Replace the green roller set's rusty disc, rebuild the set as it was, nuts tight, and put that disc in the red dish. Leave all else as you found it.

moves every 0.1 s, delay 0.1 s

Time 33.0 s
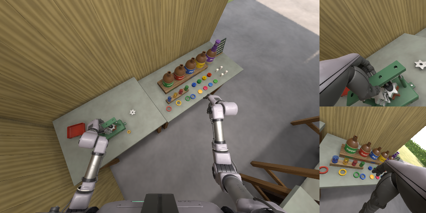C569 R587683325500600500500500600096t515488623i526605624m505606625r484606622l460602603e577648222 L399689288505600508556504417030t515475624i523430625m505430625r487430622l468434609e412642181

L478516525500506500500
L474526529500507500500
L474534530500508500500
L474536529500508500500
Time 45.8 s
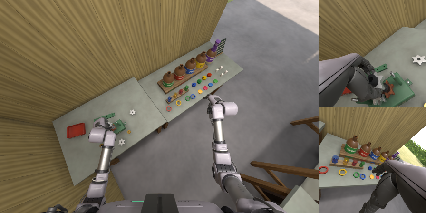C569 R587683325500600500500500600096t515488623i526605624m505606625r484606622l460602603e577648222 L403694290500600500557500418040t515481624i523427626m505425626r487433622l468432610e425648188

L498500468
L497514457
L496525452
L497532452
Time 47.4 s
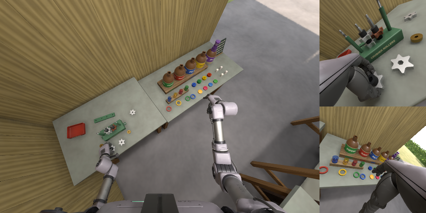C569 R587683325500600500500500600096t515488623i526605624m505606625r484606622l460602603e577648222 L401734250500600500557500418039t515480624i523427625m505425626r487433622l468432610e426639164

hold
L500500501t501492499i500504500m500504500
Lt501500500i500501500m500501500
Lt500501500i500499500m500499500r500499500l500499500
hold
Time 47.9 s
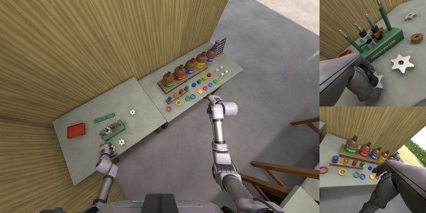C569 R587683325500600500500500600096t515488623i526605624m505606625r484606622l460602603e577648222 L401734250500600500557500418041t515482625i523426625m505424626r487433622l468432610e426639164

Lt499500500i500499500m500499500r500498500l500498500
L500499500t500501500i500499500m500499500r500498500l500498500
L500493500t500505500i501495500m500495500r499494500l499495500
L500485500t500506500i501494500r499491500l498491500
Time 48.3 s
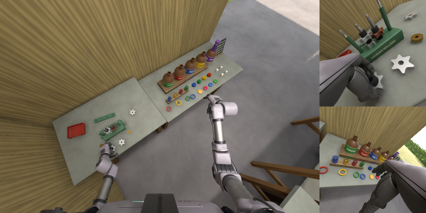C569 R587683325500600500500500600096t515488623i526605624m505606625r484606622l460602603e577648222 L401734250500600500557500418044t515483625i523425625m505423626r487431622l467430610e426639164

L499472502t500504500r499490500l498490500
L499460505t500501500i500498500m500500499
L498451512
L497449519
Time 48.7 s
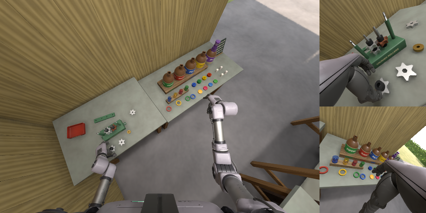C569 R587683325500600500500500600096t515488623i526605624m505606625r484606622l460602603e577648222 L400721251500600500557500418053t515487625i524420625m505419625r486420622l465420610e423636160

L495451527
L494454532
L492460538
L491467542
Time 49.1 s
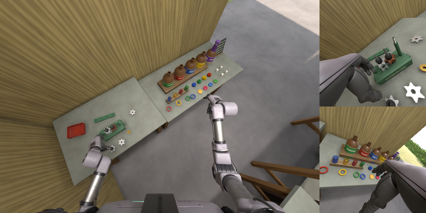C569 R587683325500600500500500600096t515488623i526605624m505606625r484606622l460602603e577648222 L398701262500600500557500418053t515487625i524420625m505419625r486420622l465419610e415634161

L491481544
L492498542
L494518533
L496532522
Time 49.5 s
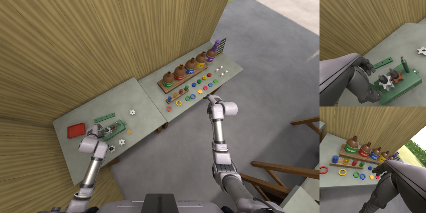C569 R587683325500600500500500600096t515488623i526605624m505606625r484606622l460602603e577648222 L395696280500600500557500418053t515487625i524419625m505419625r486420622l465419610e410640176

L499539510
L500538505
L500529501
L500519500
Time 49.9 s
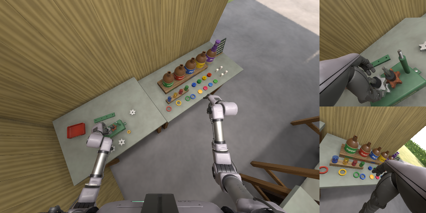C569 R587683325500600500500500600096t515488623i526605624m505606625r484606622l460602603e576648222 L394711284500600499557499418053t515487625i524420625m505419625r486420622l465419610e417645184

L499510499
hold
L500500500
hold
Lt500497500i500502500m500501500r500502500l500501500
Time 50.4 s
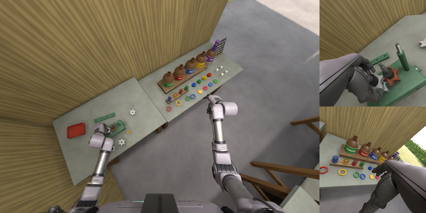C569 R587683325500600500500500600096t515488623i526605624m505606625r484606622l460602603e577648222 L394714284500600500557500418053t515487625i524420625m505419625r486420622l465419610e419646185

Lt500494500i500505500m500505500r500505500l501504500
Lt500494500m500508500l502507500
Lt500495500i500505500m500505500r500505500l501504500
Lt500496500i500505500m500499500r500505500l501504500
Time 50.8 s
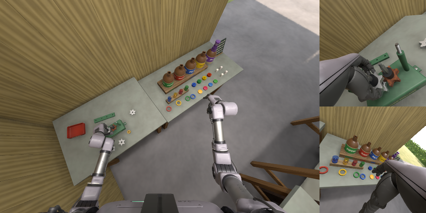C569 R587683325500600500500500600096t515488623i526605624m505606625r484606622l460602603e577648222 L394714284500600500557500418043t515482625i523424625m505424625r487424622l466425610e419646185

Lt500499500i500501500m500501500r500505500l501504500
Lt501493499i500502500m500503500
Lt501487497i500505499m500506499
L500499500t501484497i499507499
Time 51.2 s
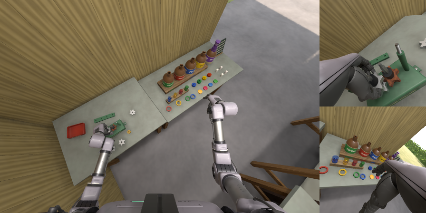C569 R587683325500600500500500600096t515488623i526605624m505606625r484606622l460602603e577648222 L394714284500600500557500418041t515481625i523425626m505424625r487429622l467429610e419646185

L500494500t501486497
L500486500t501485497i499509498m500508498r500502500l500502500
L499475500
L499467500
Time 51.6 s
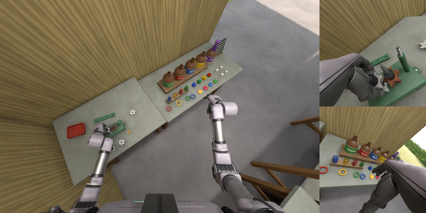C569 R587683325500600500500500600096t515488623i526605624m505606625r484606622l460602603e577648222 L394711284500600500557500418040t515480624i523426625m505424625r487430622l467430610e418646184

L499461501
L500460500
L496461499
L490464497
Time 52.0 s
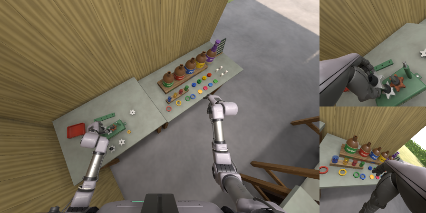C569 R587683325500600500500500600096t515488623i526605624m505606625r484606622l460602603e577648222 L394695284500600500557500418039t515480624i523426625m505425625r487431622l467431610e412643182

L476474493
L463486489
L455505486
L454520486
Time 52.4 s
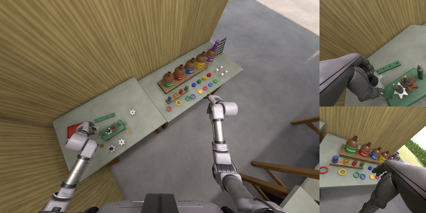C569 R587683325500600500500500600096t515488623i526605624m505606625r484606622l460602603e577648222 L383687280500600500557500418039t515480624i523426625m505425625r487431622l467431610e393630179

L460534487
L465542489
L473548492
L478551493
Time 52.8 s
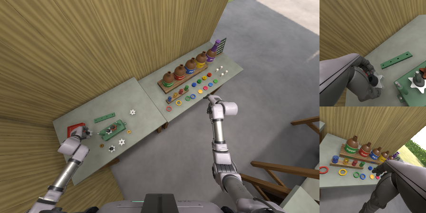C569 R587683325500600500500500600096t515488623i526605624m505606625r484606622l460602603e577648222 L367701276500600500557500418039t515480624i523426625m505425625r487431622l467431610e384622178

L484553495
L489555496
L495550499
L498543500
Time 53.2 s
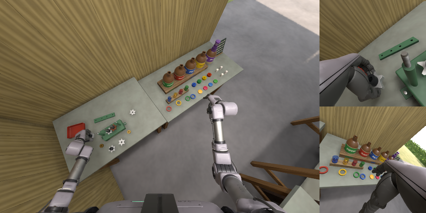C569 R587683325500600500500500600096t515488623i526605624m505606625r484606622l460602603e577648222 L360723273501600500557499418039t515480624i523426625m505425625r487431622l467431610e395634184

L500529501
L501519500
L501508500
hold
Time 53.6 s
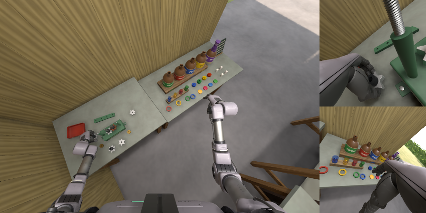C569 R587683325500600500500500600096t515488623i526605624m505606625r484606622l460602603e577648222 L360734273500600500557500418039t515480624i523426625m505425625r487431622l467431610e403641192

hold
L500500500t501488498i500506499m500506499
Lt500496500i500502500m500502500
Lt500501500i500499500m500499500
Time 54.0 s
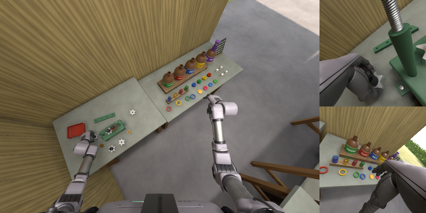C569 R587683325500600500500500600096t515488623i526605624m505606625r484606622l460602603e577648222 L360734273500600500557500418040t515480624i523426625m505425625r487431622l467431610e403641192

Lr500499500l500499500
Li500499500m500499500r500498500l500498500
L500499500t500500499
L500494500
L500487500
L499473500
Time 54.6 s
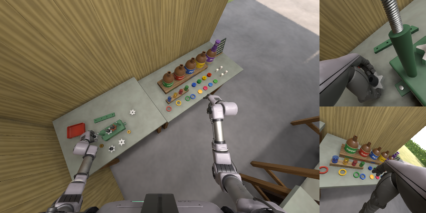C569 R587683325500600500500500600096t515488623i526605624m505606625r484606622l460602603e577648222 L360733273500600500557500418044t514482624i523425625m505423626r487430622l467429610e403641192

L500462500t500501501r500498500l500498500
L502452501500501500500m500501500r500495500l499495500
L505449502500502500500t500500501r500495500l499495500
L510449504500504500500
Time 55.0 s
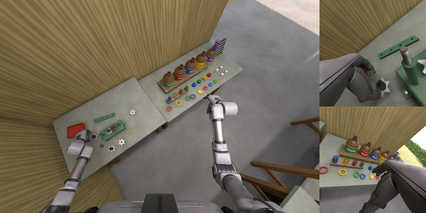C569 R587683325500600500500500600096t515488623i526605624m505606625r484606622l460602603e577648222 L360719274500600500557500418044t514483624i523425625m505423626r487428622l467427610e394633183

L515449506500505500500
L524456509500508499500
L534463512500512499500
L542479515500515499500
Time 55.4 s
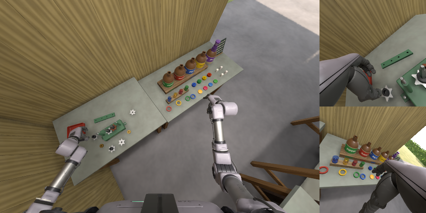C569 R587683325500600500500500600096t515488623i526605624m505606625r484606622l460602603e577648222 L366699276499600500551501414043t514482625i523425625m505424626r487424622l466424610e382619178

L547495517500516500500
L549510519500516500500
L547520518500516500500
L542527516500515499500
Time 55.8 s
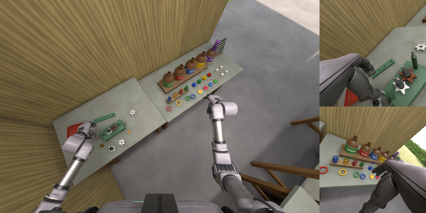C569 R587683325500600500500500600096t515488623i526605624m505606625r484606622l460602603e577648222 L385695282499600500531500405043t514482625i523425625m505424626r487424622l466424610e390628179

L538531514500514500500
L532533512500511500500
L524531509500508500500
L513524505500505500500
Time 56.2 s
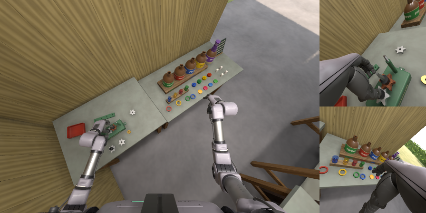C569 R587683325500600500500500600096t515488623i526605624m505606625r484606622l460602603e576648222 L401707288500600500512500401043t514482625i523425625m505424626r487424622l466424610e411643185

L504516501
L500509499
hold
hold
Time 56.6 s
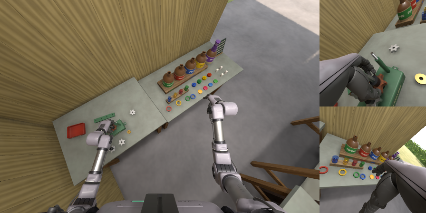C569 R587683325500600500500500600096t515488623i526605624m505606625r484606622l460602603e577648222 L404714289500600500508500400043t514482625i523425625m505424626r487424622l466424610e416646187

hold
Lt501495500i500503500m500504500r500504500l500502500
Lt501492500i499507500m500508500r501508500l501505500
Lt500489500i499510500m500510500r501510500l502509500
Lt500494500i499511500m500506500r501506500l502510500
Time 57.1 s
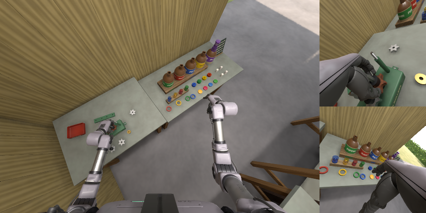C569 R587683325500600500500500600096t515488623i526605624m505606625r484606622l460602603e577648222 L404714289500600500508500400036t515479625i523427625m505428626r487428622l466426610e416646187

Lt500495500i500505500m500506500r501506500l501504500
Lt500499499i500501499m500501499r500505500l501504500
Lt500495498i500502499m500502499r500505500l501504500
Lt501490497i500505498m500502498
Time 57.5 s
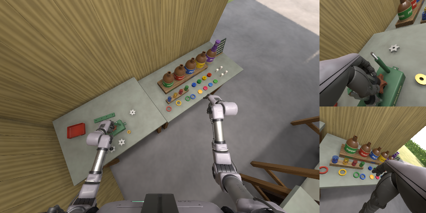C569 R587683325500600500500500600096t515488623i526605624m505606625r484606622l460602603e577648222 L404714290500600500508500400023t515472625i522434626m505434626r488436622l468434610e416646187

Lt501488497i499507498m500504499
hold
L500497500
L500491500i499507498m500505498l500501500
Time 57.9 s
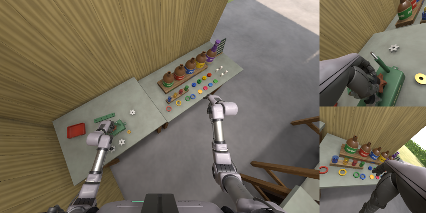C569 R587683325500600500500500600096t515488623i526605624m505606625r484606622l460602603e577648222 L404714289500600500508500400020t515470624i522434625m505434625r488439622l469438610e416646187

L499481500
L499471500
L500464500t501492498i500506499m500504499
L500462500t501494498i500505499m500503499
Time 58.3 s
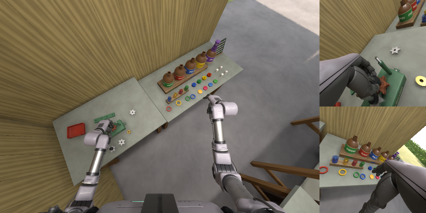C569 R587683325500600500500500600096t515488623i526605624m505606625r484606622l460602603e577648222 L404707289500600500508500400020t515470624i522434625m505434625r488439622l469439610e413644186

L501462501
L502462503
L508469510500501500500
L516481519500502500500
